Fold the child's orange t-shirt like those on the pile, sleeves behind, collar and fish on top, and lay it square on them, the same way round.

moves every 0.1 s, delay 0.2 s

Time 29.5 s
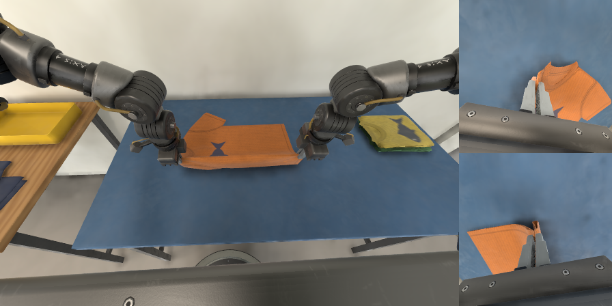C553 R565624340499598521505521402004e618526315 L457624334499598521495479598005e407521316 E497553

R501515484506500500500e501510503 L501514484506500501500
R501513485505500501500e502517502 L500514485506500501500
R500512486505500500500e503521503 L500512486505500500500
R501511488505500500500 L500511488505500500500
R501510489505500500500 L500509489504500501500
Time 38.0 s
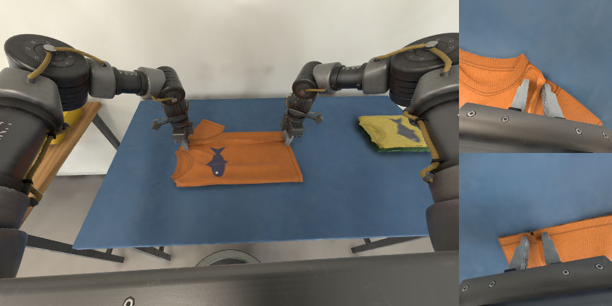C553 R563640372500600500505500400024e595540329 L455640365501600501495500600025e420540324 E497553

hold
L499503500500500500500
R500502500500500500494 L499503500500500500495
hold
hold
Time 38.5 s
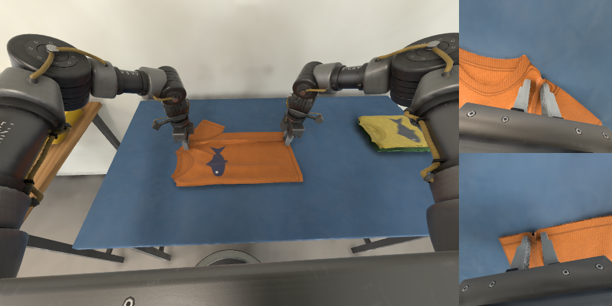C553 R563640372500600500505500400020e596540329 L455640365500600500495500600020e420540324 E497553

hold
R500502501500500500494 L500503501500500500494
hold
L500503500500500500497
hold
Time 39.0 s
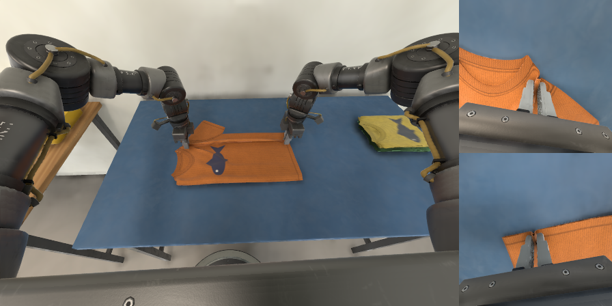C553 R563640372500600501505501400007e596540329 L455640365500600500495500600009e420540324 E497553

R500502500499500500495
hold
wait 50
R501501500 L499501500
R501499500 L499499499
R501495499 L499495499
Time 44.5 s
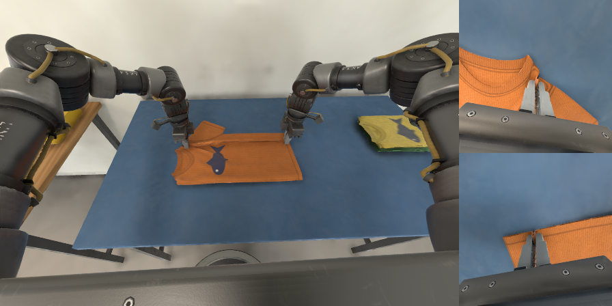C553 R563640372500600500505500400004e595540329 L455640365500600500495500600005e420540324 E497553

R501490499 L499491498
R501485498 L500486498
R500482496 L500483496
R500480495 L500480495
R501479494 L500478494
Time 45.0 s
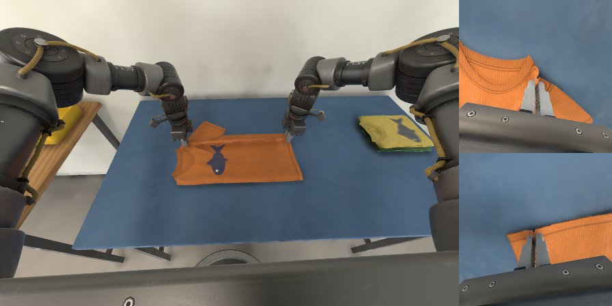C553 R563635371500600500505500400004e596538328 L455636364500600500495500600005e419537323 E497553

R501476492 L500476492
R500475490 L500474491
R500474488 L500474488e493478493
R501474486e509480491 L501474486
R501474484e509479490 L501474484
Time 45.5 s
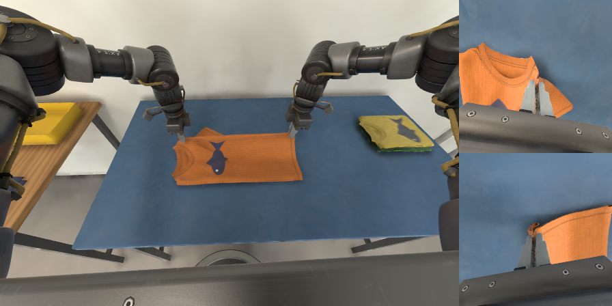C553 R563624367500600500505500400004e600530325 L455624360500600500495500600005e415529321 E497553

R501474483 L501474482
R501475480 L500475480
R501475478 L500476479
R501477477 L501477477
R501478476 L501478476
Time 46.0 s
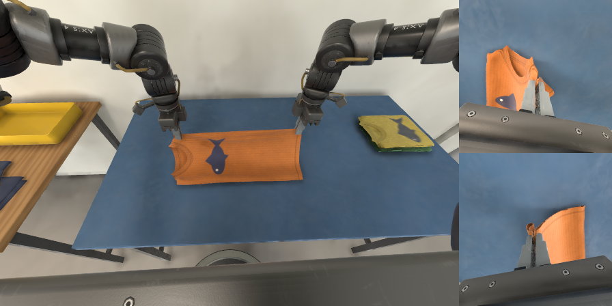C553 R564611358500600500505500400004e606521320 L456611352500600501495499600005e411519317 E497553

R501480474 L502480474
R501481474 L501481474
R502484473e512487486 L501484473
R501486474500500500500e509483486 L501486474
R501489474e507481485 L501489473
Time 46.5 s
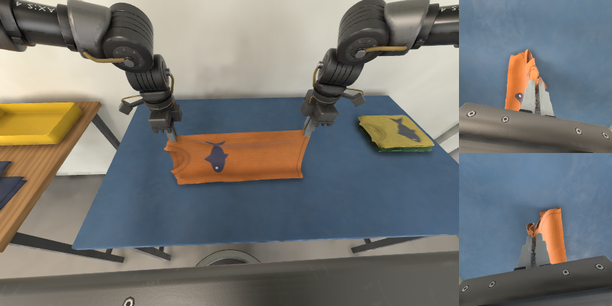C553 R565600346500600500505500400004e613514314 L456601339500600501495499600005e406511312 E497553

R501490474e507484486 L501489474
R502492475 L501492475
R501493477 L501493478
R501496480 L501496480e498492494
R501497482 L501497482
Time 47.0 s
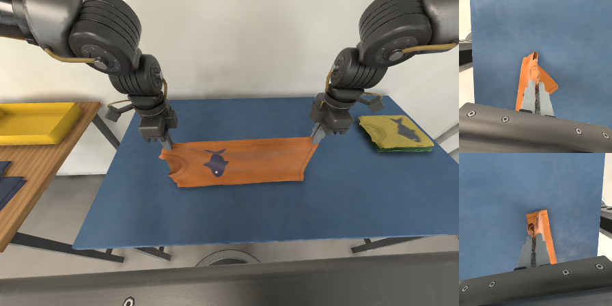C553 R565595333500600500505500400004e617507307 L457595326500600501495499600005e402506308 E497553

R501498485 L500498484
R500498487 L500498487
R500499491 L500499491
R500499494 L501500495
hold
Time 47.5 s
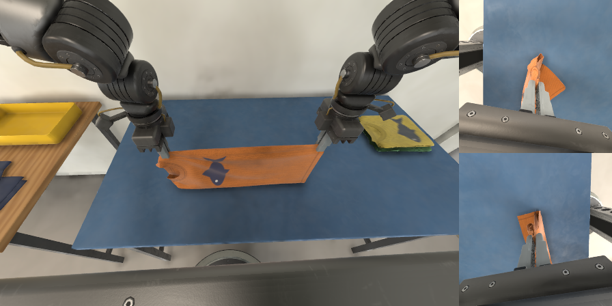C553 R566594325500600500505500400004e620505304 L457594318500600500495500600005e401503306 E497553

L500500499
hold
hold
hold
hold
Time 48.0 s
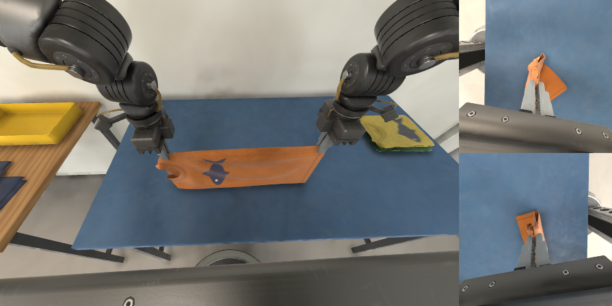C553 R566594324500600500505500400004e620505303 L457594317500600500495500600005e401503305 E497553

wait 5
R500500501 L500500501
R500501502 L500501502
R500502504 L500502504
R500504505 L500504505
R500505507 L499505507
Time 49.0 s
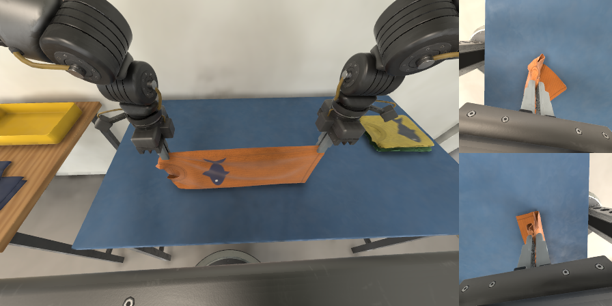C553 R566594325500600500505500400004e620505303 L457594318500600500495500600005e401503306 E497553

R499507508 L499506508
R499508510 L499507510
R500509512 L500509511
R500510513 L500511513499500500500
R499511514499500500500 L499512514
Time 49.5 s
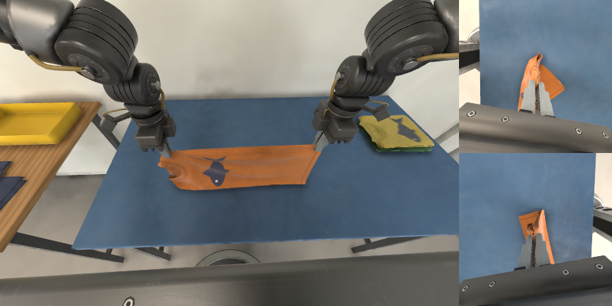C553 R565597328500600500505500400004e619508306 L457597322500600500495500600005e401506307 E497553

R499513515 L499513515499500500500
R499514516499500500500e492505509 L499514516
R499514516499500500500e491507510 L499514517499500500500
R500515517e490509511 L499515517499500500500
R499516518499500500500 L499515518498500500500
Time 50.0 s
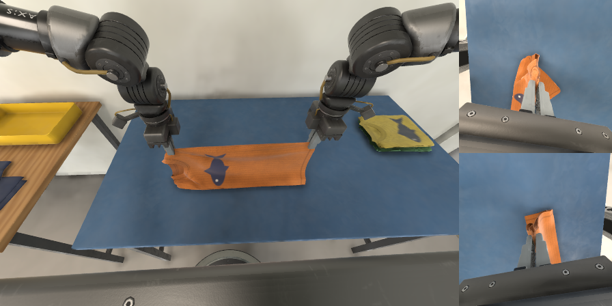C553 R565603335500600498505498400004e616511310 L457603329500600498495502600005e403511311 E497553

R499516518498500500500 L499516518498500500500
R500517518497500500500 L499517519498500500500
R500517519 L499518518498500500500
R499517519498500500500 L499517518497500500500
R499517519497500499500 L499517519497500500500
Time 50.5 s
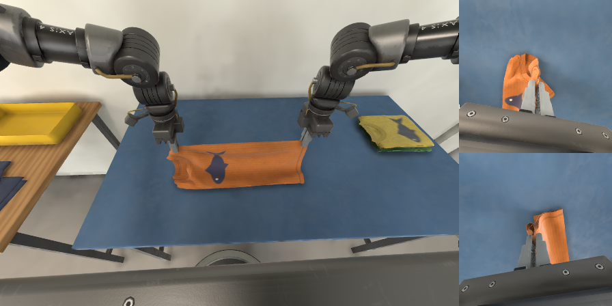C553 R565611344500600495506495400004e611517316 L456611338500600495495505600005e406518315 E497553

R499517519496500499500 L499517519497500500500
R499517519497500500500 L499518519497500500500e515510507
R499517518497500500500 L499517518497500500500e516511507
R499517517497500500500 L500516517497500500500
R499516516496500500500 L500515516496500500500
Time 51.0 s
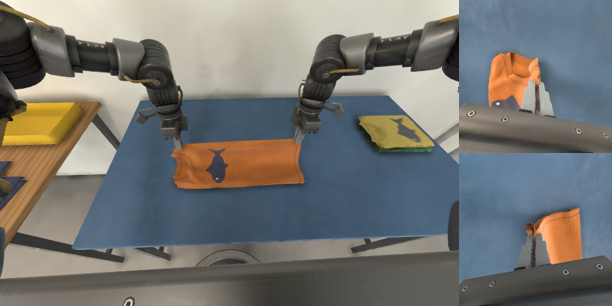C553 R564620354501599489505489401004e603524322 L456620347500599489495511599005e412525319 E497553

R499515516496500500500 L499516517496500500500
R499514516496500499500 L499515516496500500500
R500514515496500499500e480519510 L499514515497500500500
R500512513497500500500 L499512513497500500500
R500512511497500500500 L499512512497500500500
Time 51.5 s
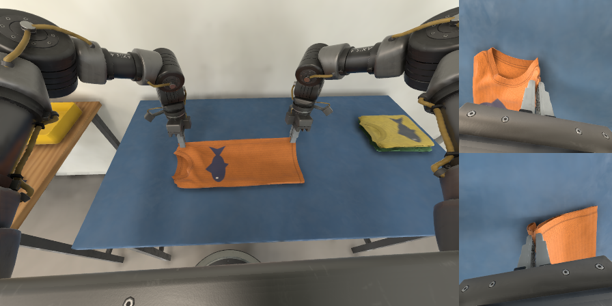C553 R564628362501598482506482402004e593531328 L456628356501598482495518598005e421532323 E497553

R500511511497500499500 L500510511497500500500
R499509510497501499500 L499509509497500500500
R499508508 L499507508498500500500
R500505506498500500500 L500506506498500500500
R500504503 L500504504
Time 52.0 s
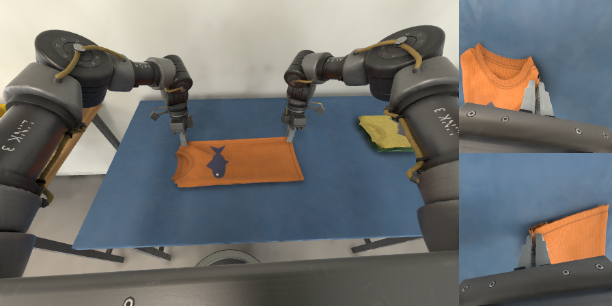C553 R563634368501597476505476403004e583539331 L455634362501597476495524597005e431539325 E497553

R500502502 L500502503
R500501501
L500501500
hold
hold
